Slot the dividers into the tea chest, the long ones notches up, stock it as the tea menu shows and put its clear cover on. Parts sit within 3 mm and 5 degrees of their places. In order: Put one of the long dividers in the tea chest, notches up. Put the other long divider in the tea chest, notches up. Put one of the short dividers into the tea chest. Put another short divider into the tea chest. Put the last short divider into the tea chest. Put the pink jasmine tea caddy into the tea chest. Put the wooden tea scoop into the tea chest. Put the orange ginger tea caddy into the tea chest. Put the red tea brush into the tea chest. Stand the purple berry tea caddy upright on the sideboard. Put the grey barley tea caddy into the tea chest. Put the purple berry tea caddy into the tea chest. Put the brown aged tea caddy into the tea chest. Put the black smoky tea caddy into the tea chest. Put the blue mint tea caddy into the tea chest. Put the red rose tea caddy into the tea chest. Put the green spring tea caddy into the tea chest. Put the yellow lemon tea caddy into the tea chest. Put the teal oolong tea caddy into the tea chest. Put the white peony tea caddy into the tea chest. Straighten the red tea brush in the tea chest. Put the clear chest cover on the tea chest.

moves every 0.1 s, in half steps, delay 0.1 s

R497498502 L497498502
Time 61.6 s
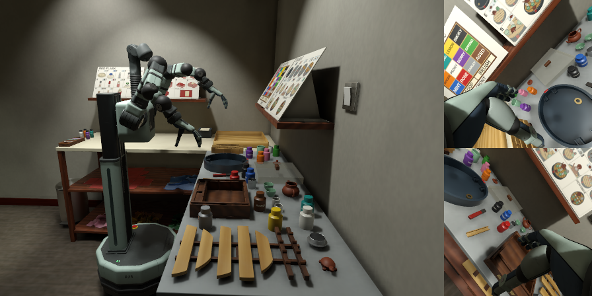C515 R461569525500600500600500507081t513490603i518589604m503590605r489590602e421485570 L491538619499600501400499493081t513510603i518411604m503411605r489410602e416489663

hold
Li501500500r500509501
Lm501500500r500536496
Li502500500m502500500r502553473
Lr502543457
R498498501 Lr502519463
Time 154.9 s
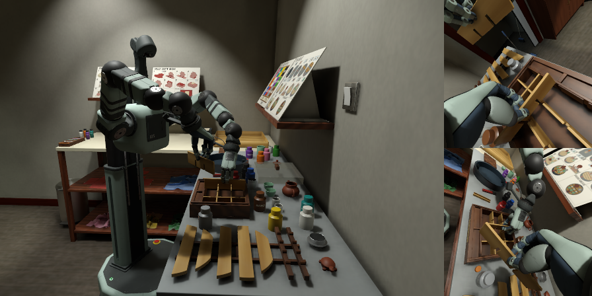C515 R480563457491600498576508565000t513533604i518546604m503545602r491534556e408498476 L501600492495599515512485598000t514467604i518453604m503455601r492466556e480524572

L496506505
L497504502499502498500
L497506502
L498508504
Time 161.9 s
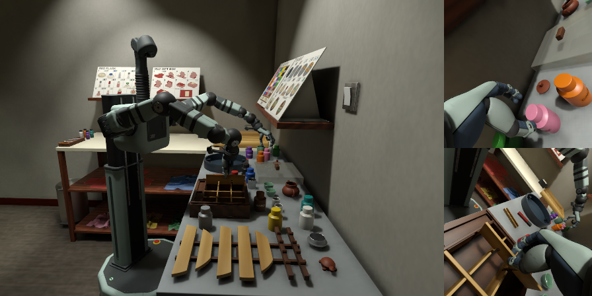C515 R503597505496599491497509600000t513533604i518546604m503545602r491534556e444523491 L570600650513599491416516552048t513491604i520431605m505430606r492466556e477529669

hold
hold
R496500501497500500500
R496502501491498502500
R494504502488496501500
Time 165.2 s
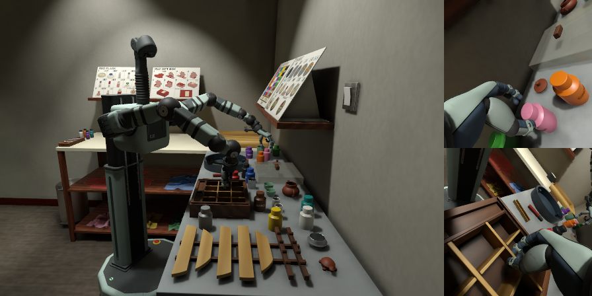C515 R502610505496599484495516599003t513531605i519547604m503545602r491534556e447528495 L569605650514599492416516553040t513487604i520435605m505434606r492466556e478531669

R497480500t500500499i500501500m500502500 L497516500t500496500i500505500m500506500
R497460500t500499500i500502500 Lt500496500i500505500m500506500
R494432499t500498500i500502500m500502500 L494496499500500500500t500496500i500505500m500506500
R492410499m500501500 L494496499t500496500i500505500m500506500
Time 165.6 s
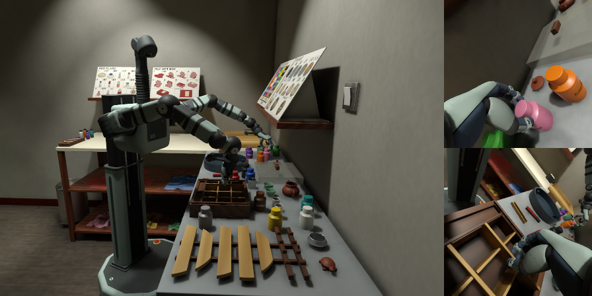C515 R502602505496599484496516599006t513530604i519549604m503548602r491534556e446523495 L570607650513599492416516553029t513483605i520441605m505441606r492466556e479532669

R473408500t500496500i500502501m501503502 Lt500501500i500505500m500501500
R448422504i501502501m501503502 Lt500496500i500501500m500502499
R424446505i501502501m502503502 Lt500490498i500502499m500504498r500500498
R408468507 Lt501484496i499505498m500507497
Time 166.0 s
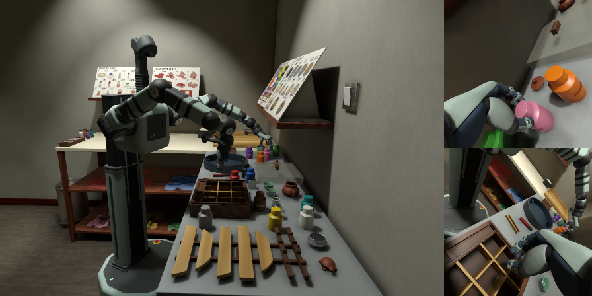C515 R492586506496599484496516599012t513526605i519551605m504551604r491534556e437507497 L570607650513599492416516553027t513482605i520442606m505443606r492466555e479532669

R400486507m501502501 L494494499501500492500i499506498r500500497
R399494505i500501500 L494490499501500484500t501485496i499508498m500509497
R396498505 L494486499499500476500r500500498
R398498507 L493482498499500468500r500500498
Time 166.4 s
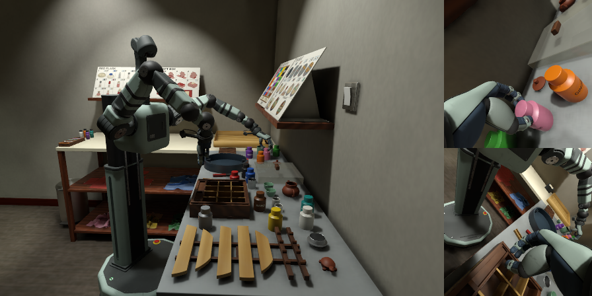C515 R471584507496599484496515599014t513526604i520552605m505553605r491534556e427493506 L570606650523597492418524553025t513481604i520443605m505443605r492466552e475533672

R398498507498500501500 L492482496498500471500t501485497r500500498
R402498506 L493480488499500478500
R422500503 L495466464500500487500i499507499r500500498e498474494
R448500501 L496448438500500493500e505456484
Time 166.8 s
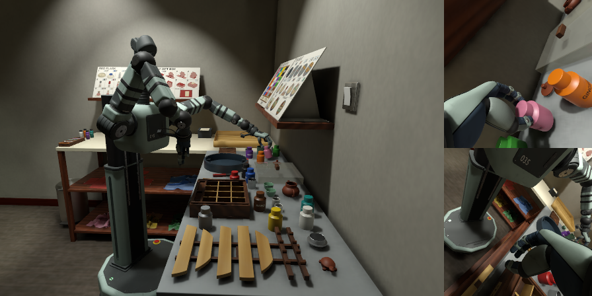C515 R451584509496599484496516599014t513526604i520552605m505553605r491534556e419485515 L569601646539592491424538552025t513482605i520443605m506444605r492466550e471533676

R473500498 L499436421e507454480
R489500498 L498434417499502498500m499507497r500499498
L497438425500502500500
L491446434
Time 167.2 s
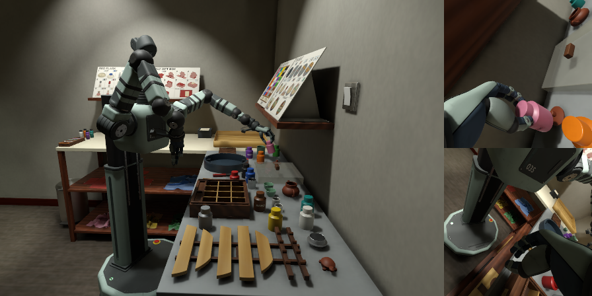C515 R448584509496599484496516599014t513526604i520552605m505553605r491534556e418485516 L570588630540591491424539553025t513482605i520443606m505444605r492465548e472523671

L479462428500502503500
L467476415501504504500m500507498r500499499
L458488407501504504500
L453492403500502507500e515472464
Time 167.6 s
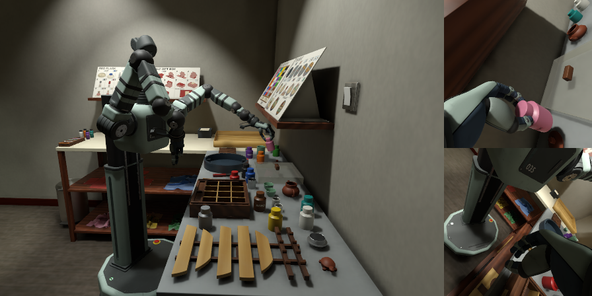C515 R448584509496599484496516599014t513526604i520552605m505553605r491534556e418485516 L564583612538592490425537554025t513481605i520443606m505444605r492464547e474515665

L450496403500502507500e516474461
L450498403500502507500
L450498403500502507500
L450496403500502507500
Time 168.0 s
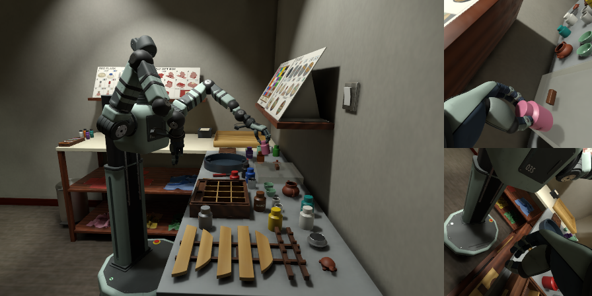C515 R448584509496599484496516599014t513526604i520552605m505553605r491534556e418485516 L554583591532594490423532555025t513481605i520443606m505444605r492464546e477508655

L450496403499504506500
L451496404499504506500
L451498404499502508500
L450498403499502508500
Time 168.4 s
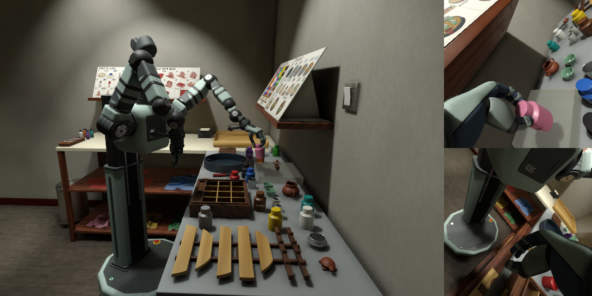C515 R448584509496599484496516599014t513526604i520552605m505553605r491534556e418485516 L543583571527596489423528557025t513481605i520443606m505444605r492464546e480501639

L450496403500502507500e510480413
L450496403502502506500e505484414
L450498403500502507500
L451498404500502507500
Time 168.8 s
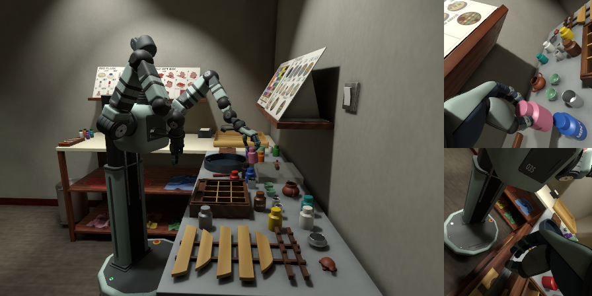C515 R448584509496599484496516599014t513526604i520552605m505553605r491534556e418485516 L533583549522597489422524558025t513481605i520443606m505444605r492464546e481497620

L451496404500502507500
L449498405499502506500
L451500407499502506500
L453504410500502507500
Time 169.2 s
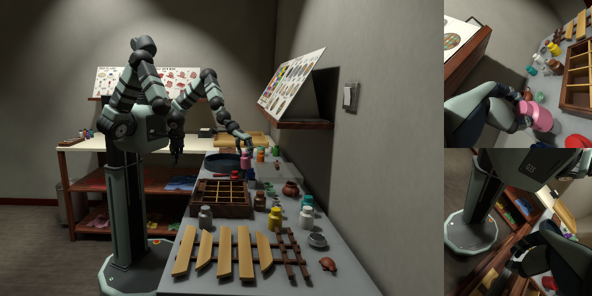C515 R448584509496599484496516599014t513526604i520552605m505553605r491534556e418485516 L522583529517598489422520559025t513481605i520443606m505444605r492464546e478497602

L459514418499500506500
L466526431499500506500
L477534455
L488536481
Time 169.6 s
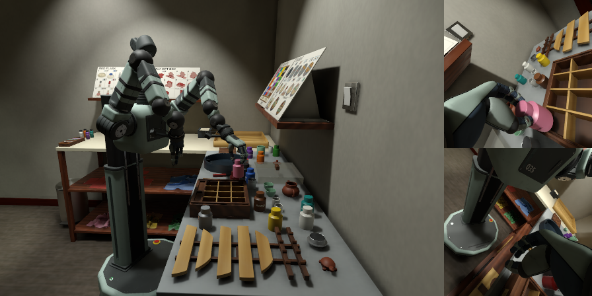C515 R448584509496599484496516599014t513526604i520552605m505553605r491534556e418485516 L515588514513599489421516559025t513481605i520443606m505444605r492464546e476501588

L496522498
hold
L500498503
L498498501
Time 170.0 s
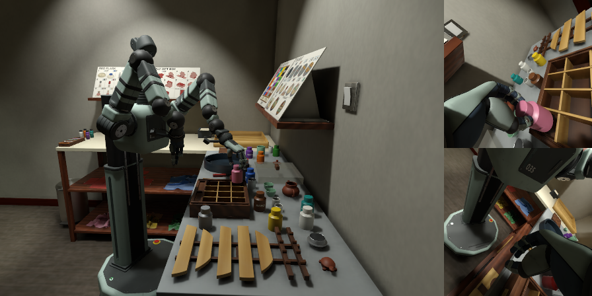C515 R448584509496599484496516599014t513526604i520552605m505553605r491534556e418484516 L515591513513599489421517559025t513481605i520443606m505444605r492464546e477503586

hold
hold
L500500503
R500498503 L501500504
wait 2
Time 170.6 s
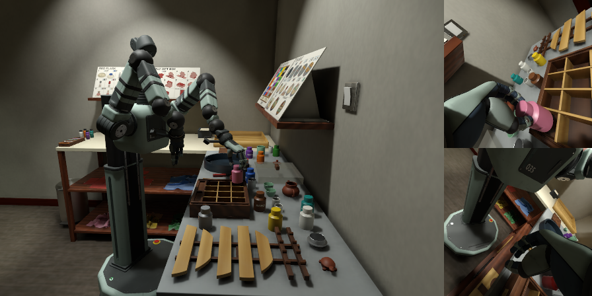C515 R448584509496599484496516599014t513526604i520552605m505553605r491534556e418484516 L515591513513599489421517559025t513481605i520443606m505444605r492464546e477503586

R498500501
hold
L500500503501500502500
L501504502504500505500
L503510500502500506500
L500514500
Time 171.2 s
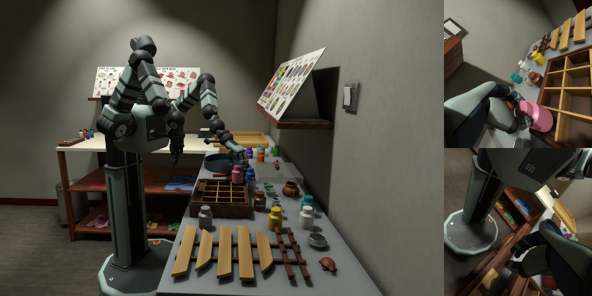C515 R448584509496599484496516599014t513526604i520552605m505553605r491534556e418485516 L515592513511599490421514559025t513481605i520443606m505444605r492464546e478504586

L498520501
L498530501
L498536501
L498538501
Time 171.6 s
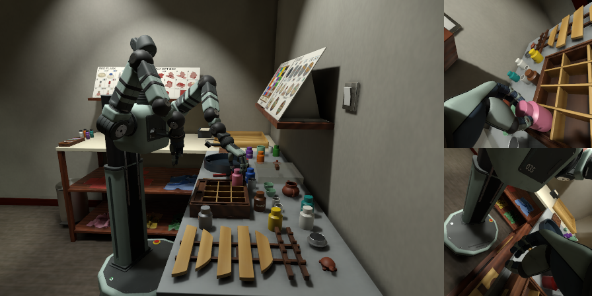C515 R448584509496599484496516599014t513526604i520552605m505553605r491534556e418485516 L516598513510599490421513559025t513481605i520443606m505444605r492464546e479508584

L500532503
L500522503
L498510501
L498502501
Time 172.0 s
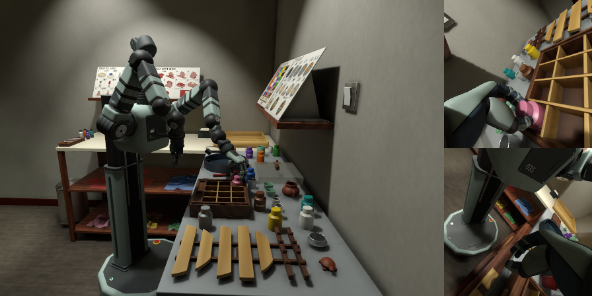C515 R448584509496599484496516599014t513526604i520552605m505553605r491534556e418485516 L516604513510599490421513559025t513481605i520443606m505444605r492464546e481511582

hold
hold
Rt500496500i500504500m500504500 L498500501t500492498i499504499m500503499
R501500504t500493500i500508500m500507500 Lt500499500i500501500m500501500
R510506513502502499500t500493500m500507500 Lt500501500i500499500m500499500
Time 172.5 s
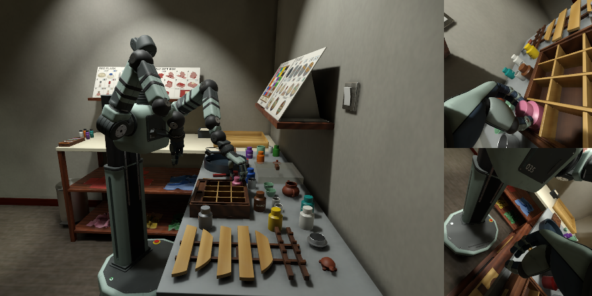C515 R448584509496599484496516599018t513524604i520554605m505555605r491534556e418485516 L516605513510599490421514559026t513482605i519443606m505443606r492464546e481511582

R522512526502504499500 L498494504
R539524546504508499500 L502484513t500501500i500499500m500499500
R554532562506510498500 L508474531i500499500m500499500e508484531
R561536569508512497500 L521476562501500502500t500504500i500495500m500495500e516480555
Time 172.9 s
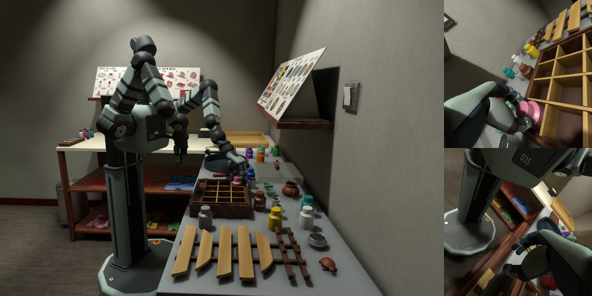C515 R455588516496599487500513599029t513519604i520560605m505560605r491534556e424488516 L516603515510599490421514560029t513484605i520441606m505442606r492464546e481509586

R563538571508512497500e540534480 L530482590502498503500t500507500i500491500m500491500r500501504e521478574
R563538571508512497500e537536472 L534490602502498503500t500508500i500490500m500490500r500503505e522482583
R561536569509512496500 L534496602502498503500t500505500r500502506e521490584
R560536567509512496500e543544491 L534498602t500502500r500501505e516494585
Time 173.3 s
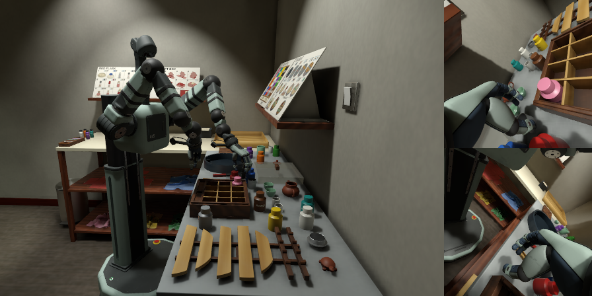C515 R469597531496600492509508599029t513519604i520560605m505560605r491534556e432496513 L523600534508599492420511559046t513490605i520432606m505432606r492466551e485505603

R559538566506512495500e542546489 L535500604504498502500e512498586
R555538564506512495500e540548493 L535498604r500500502
R549536556506510495500e537548490 L534498602502498503500
R536532541505508496500e530542490 L534498602502496503500
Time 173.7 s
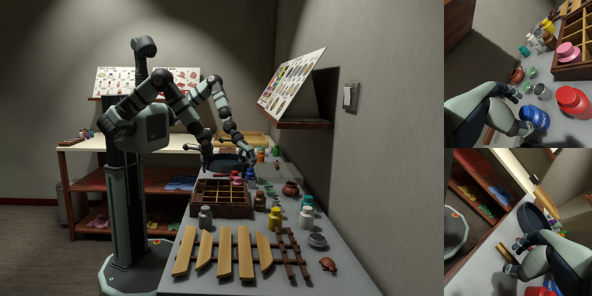C515 R482605545498600498517502598029t513519604i520560605m505560605r491534556e441506512 L531600556507600494419509558049t513492605i520430606m505431606r492467555e487504623

R522526526 L533500600
R508514511500502497500 L534498599504498502500
L535498601
L534498602502498503500
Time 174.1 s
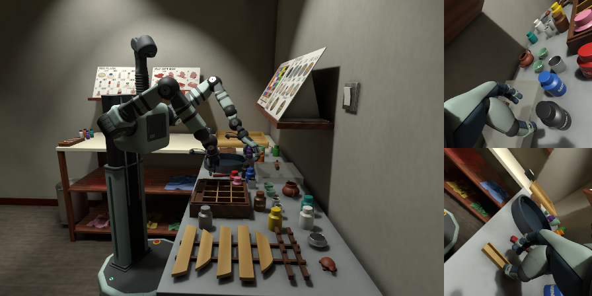C515 R487610550500600499520501598029t513519604i520560605m505560605r491534556e443509512 L539600578505600496418506557049t513492605i520430606m505431606r492467555e484506640

L533498600502498503500
L535498601504498502500
L535498601503498500500
R497500500 L534498602503496500500e485524546
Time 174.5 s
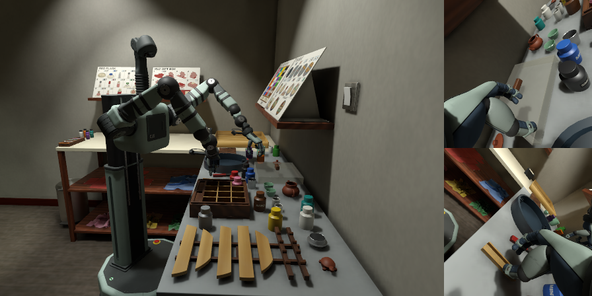C515 R487610550500600499520500598029t513519604i520560605m505560605r491534556e443509512 L546600600503600497417504556049t513492605i520430606m505431606r492467555e480510653

L533498600502496503500e487524540
L533498600502498503500
L533498598504498502500
L526498578
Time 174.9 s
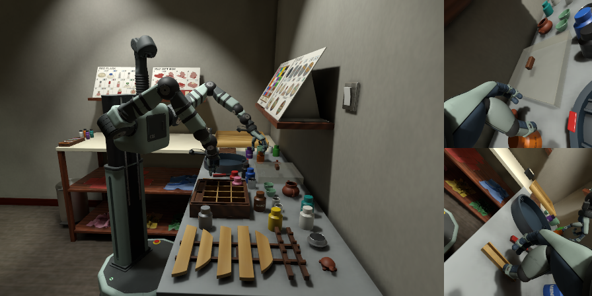C515 R487610550500600499520501598029t513519604i520560605m505560605r491534556e443510512 L554600622501600499416501554049t513492605i520430606m505431606r492467555e477514660

L517498552
L508498527
hold
hold
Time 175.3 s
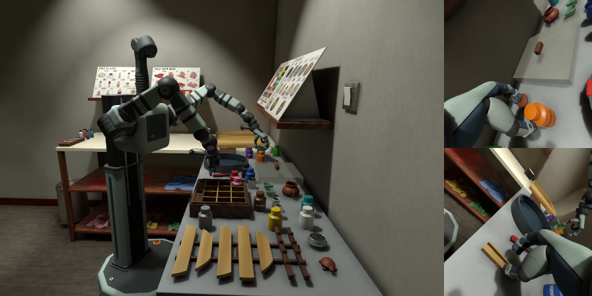C515 R487610550500600499520501598029t513519604i520560605m505560605r491534556e443510512 L558600632501600500416501554049t513492605i520430606m505431606r492467555e477516662

hold
L497496500
hold
R496498498
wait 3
R499516498t500504500i500498500m500497500
